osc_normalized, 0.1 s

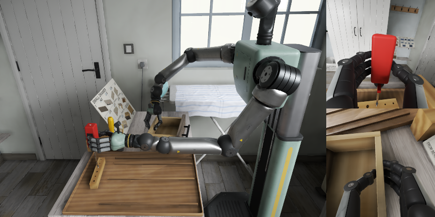R 577 -130 59, 9 64 -76, 98 -19 -4, 9, tips 0 -15 144, 23 12 146, 0 12 146, -23 11 146. L 811 200 198, 100 -8 3, -8 -100 1, 35, tips 0 28 145, 23 -25 146, 0 -25 146, -23 -25 146. Base. Camera 483 1022 725, 2 -91 -42, -100 -2 -2

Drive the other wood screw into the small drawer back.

[0.000, 0.000, 0.000, 0.000, 0.000, 0.000, 1.00, 0.000, 0.000, 0.000, 0.000, 0.000, 0.000, 0.000, 0.000, 0.000, 0.000, 0.000, 0.000, -0.001, 0.000, -0.005, 0.000, 0.000, 0.000, 0.67, 0.000, 0.000, 0.000, 0.000, 0.000, 0.000, 0.000, 0.000, 0.000, 0.000, 0.000, 0.000, 0.000, 0.000, 0.000]
